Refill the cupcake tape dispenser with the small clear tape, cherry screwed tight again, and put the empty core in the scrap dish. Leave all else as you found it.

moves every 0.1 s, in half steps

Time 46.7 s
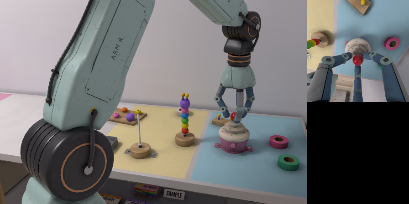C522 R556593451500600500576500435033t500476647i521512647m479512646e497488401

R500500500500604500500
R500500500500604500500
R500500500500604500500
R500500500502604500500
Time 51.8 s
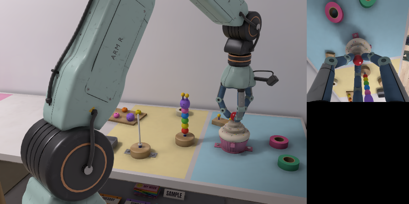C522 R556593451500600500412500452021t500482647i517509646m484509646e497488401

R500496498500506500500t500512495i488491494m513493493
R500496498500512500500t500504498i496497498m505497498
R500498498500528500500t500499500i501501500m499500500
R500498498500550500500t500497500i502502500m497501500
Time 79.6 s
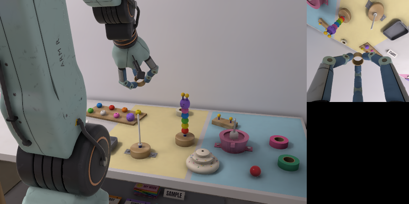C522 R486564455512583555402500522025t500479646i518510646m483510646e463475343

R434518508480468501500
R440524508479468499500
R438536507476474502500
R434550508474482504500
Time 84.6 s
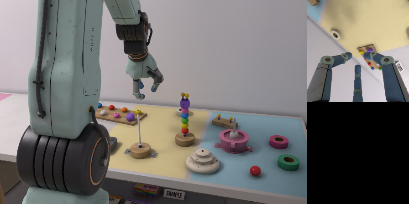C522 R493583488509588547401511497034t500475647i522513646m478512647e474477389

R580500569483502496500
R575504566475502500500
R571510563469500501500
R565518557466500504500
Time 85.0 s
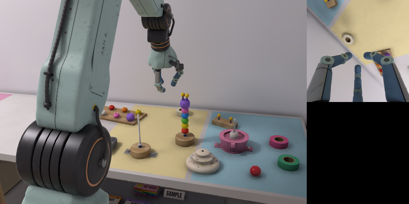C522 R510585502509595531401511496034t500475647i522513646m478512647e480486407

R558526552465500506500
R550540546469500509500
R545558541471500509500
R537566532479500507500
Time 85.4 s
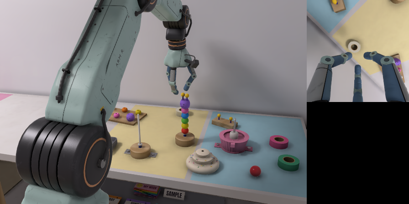C522 R521594511503600506400503494034t500475647i522513646m478512647e490506429

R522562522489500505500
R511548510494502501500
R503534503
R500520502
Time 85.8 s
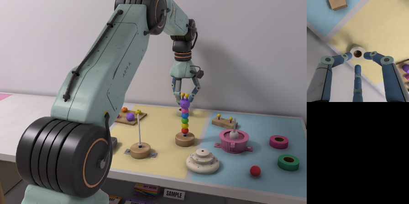C522 R524605513500600499400500494034t500475647i522513646m478512647e493517436

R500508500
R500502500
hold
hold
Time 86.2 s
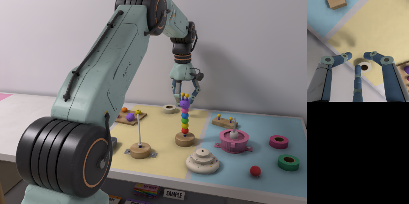C522 R524606513501600500400501494034t500475647i522513646m478512647e493517436

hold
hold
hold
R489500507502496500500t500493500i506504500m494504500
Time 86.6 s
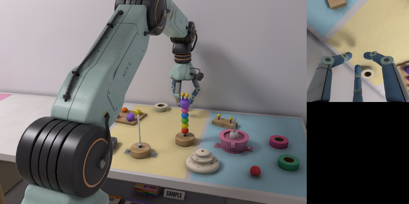C522 R524606513501600500400501494034t500475647i522513646m478512647e493517436

R477500514504492499500t500485500i513507500m487508500
R464502521504490499500i512507500m488507500
R458502524504490499500
R457502527506488499500
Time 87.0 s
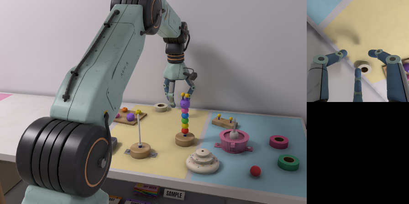C522 R517606518501600502401502488062t500461647i533519646m466520647e490517437

R457502527506488499500
R459502526506488499500
R462502523504490499500
R473500517504492499500
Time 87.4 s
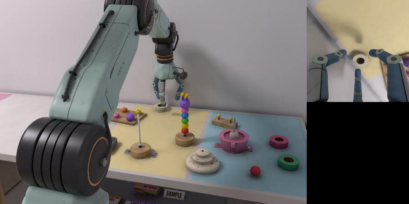C522 R509607523502600506402503479064t500460647i535520646m465520647e486517439

R482500510
R491500506502498500500
R497500503
hold
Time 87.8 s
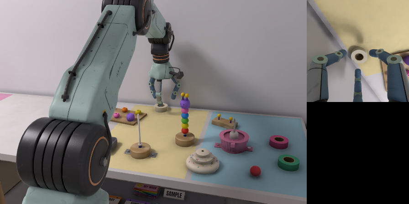C522 R506607525502600508403504477064t500460647i535520646m465520647e485517439

hold
R493508506500498500500
R488516509
R490526509
R495532503
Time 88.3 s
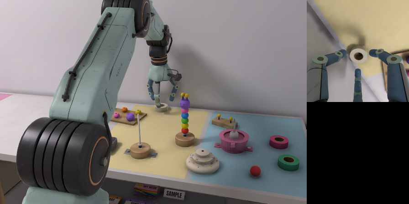C522 R504610526502600508403504476064t500460647i535520646m465520647e484519441

R498528500
R500520500502498500500
R500510500
hold
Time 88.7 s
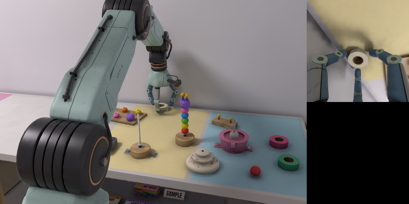C522 R504614526502600509403504475064t500460647i535520646m465520647e484521441

hold
Rt500505500i496498500m505497500
hold
Rt500505500i496498500
Rt500505500i496498500m505497500
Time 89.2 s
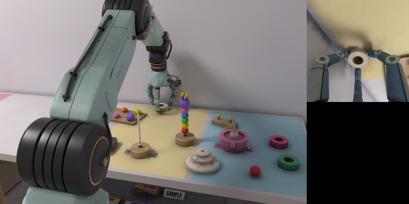C522 R504614526502600509403505475055t500465647i531518646m470518647e484521441

Rt500505500i496498500m505497500
Rt500505500i496498500m505497500
Rt500501500i496497500m501499500
Rt500503499i497498499m504497498
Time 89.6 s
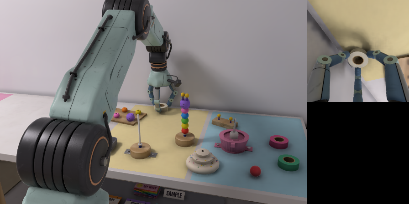C522 R504614526502600509403505475048t500468647i528516647m472516647e484521441

Rt500508497i491494497m511493496
Rt500513495i485491494m517490493
Rt500514495i484491493m518490492
Rm517490493
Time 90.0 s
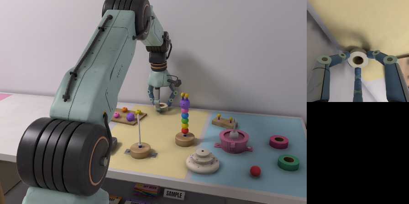C522 R504614526502600509403505475045t500470646i527516646m474515646e484521441

hold
hold
R500482500
R500460500
R500432498
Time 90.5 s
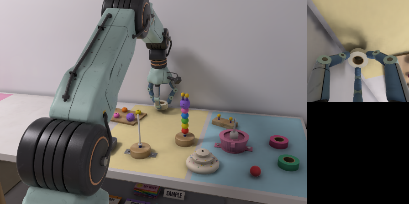C522 R504610527502600509403505475045t500470646i527516646m474515646e484519441

R501410496
R506398490504500499500
R510396483510500498500
R517400469515500494500
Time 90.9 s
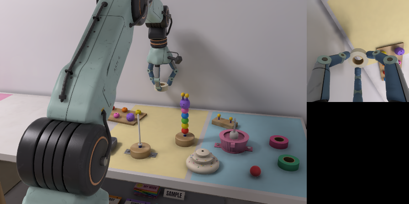C522 R505590525503599512403506476045t500470646i527516646m474515646e483509434

R525404459521502493500
R533418447527504492500
R537432440531508491500
R540450435531514491500
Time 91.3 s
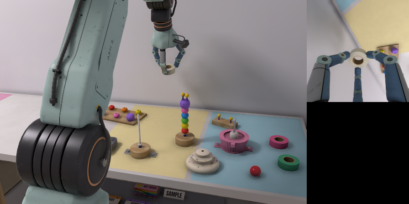C522 R512571515510594531403517481045t500470646i527516646m474515646e481490414

R542462433529518491500
R548474427527522492500
R554482417525522492500
R557490412517520494500
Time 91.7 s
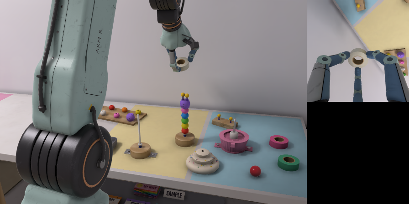C522 R523565499522585548403525500045t500470646i527516646m474515646e478479393

R559496412509520496500
R561500411498520499500
R560500414488518503500
R560500416480518511500
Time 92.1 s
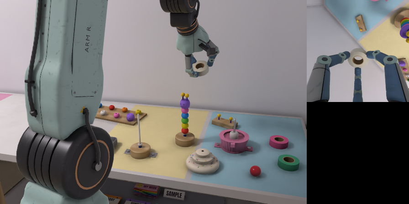C522 R536564480529584546404526514045t500470646i527516646m474515646e474476383

R559500418475518516500
R553504428472518519500
R547512437472518519500
R544524444474516521500
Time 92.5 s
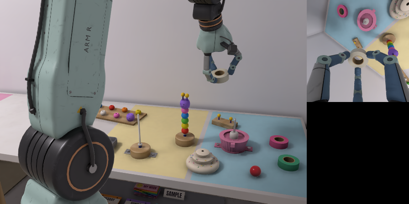C522 R547565463522594525404516523045t500470646i527516646m474515646e478477386

R540536451476514520500
R533550459478508520500
R527562467481502517500
R519568477488500511500
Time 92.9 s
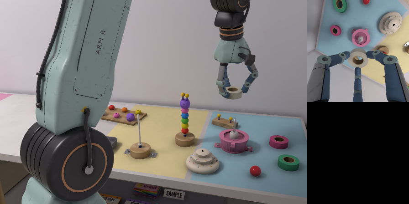C522 R554576453509599509404506528045t500470646i527516646m474515646e487481393

R511568485493500506500
R504564493
R501562498498500500500
R502560500
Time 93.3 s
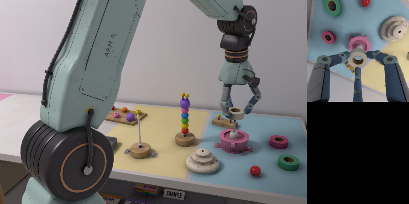C522 R556590451506600506404504527045t500470646i527516646m474515646e493485397

R502556500
R500544500
R498530500
R498514500
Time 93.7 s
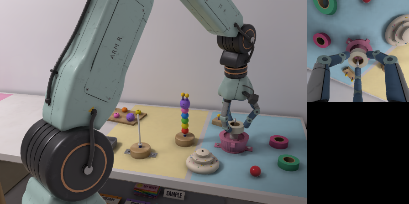C522 R556600451506600506404504527045t500470646i527516646m474515646e497488400

R500504500
hold
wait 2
R500504500
R500508500
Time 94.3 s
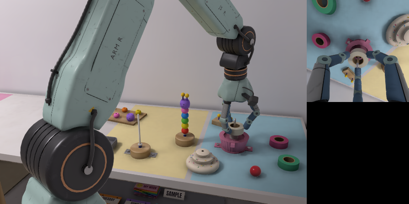C522 R556601451506600506404504527045t500470646i527516646m474515646e497488401

R500510500
R500510500
R500510500
R500510500
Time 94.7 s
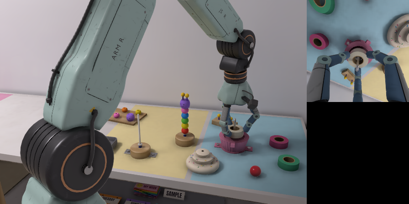C522 R556603451506600506404504527045t500470646i527516646m474515646e498489401

R500510500
R500510500
R500508502
R500506502
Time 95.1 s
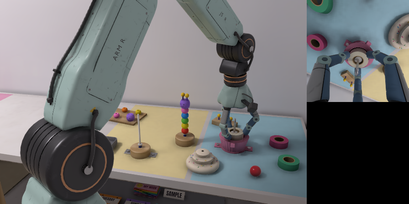C522 R556605451506600506404504527045t500470646i527516646m474515646e498490402

hold
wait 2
Rt500507498i492495497m508495497
Rt500501500i499500500m501500500
Rt500498500i502501500m498501500
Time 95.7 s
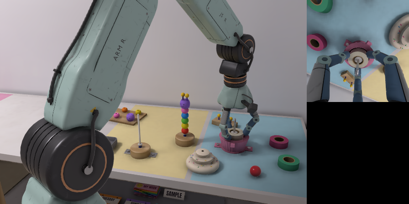C522 R556606451506600506404504527046t500469646i527516646m473515646e499490402

Rt500496500i504502500m497502500
Rt500491500i508505500m492505500
Rt500491500i510506501m492505500
Rt500494500i510506501m494503500
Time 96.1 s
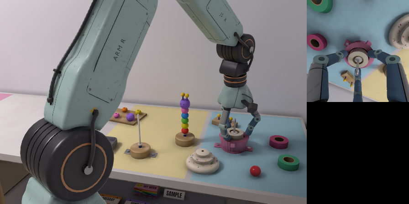C522 R556605451506600506404504527060t500461646i532519646m467519647e499490402

Rt500498500i509505501m498501500
Ri508504501
R500500498
R500490498i506503501
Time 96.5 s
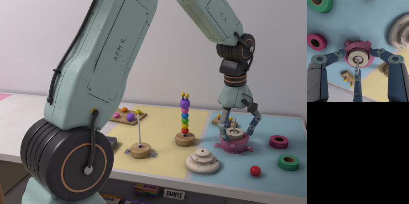C522 R556605451506600506404504527068t500459646i538522646m465520647e499490402

R500472500
R500450500i497498500
R500434498i495497500
R495434495500502500500i495497500
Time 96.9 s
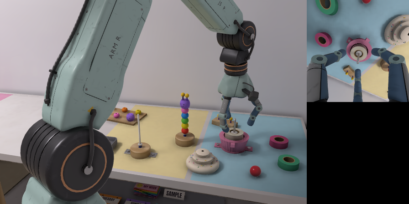C522 R556595451506600506404504527069t500459646i539522647m465520647e495487399

R487448491500504500500
R477466481499512502500i498499500
R461484466497522505500
R446496453497530505500
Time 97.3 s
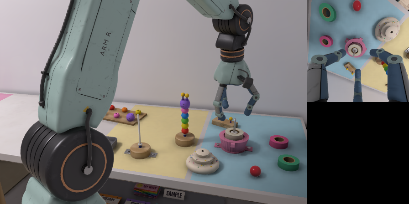C522 R551587446505600505407503536066t500459646i536521647m465520647e489482394

R436500447497536505500
R438504449496536507500
R446508455496536507500
R454518462497532507500
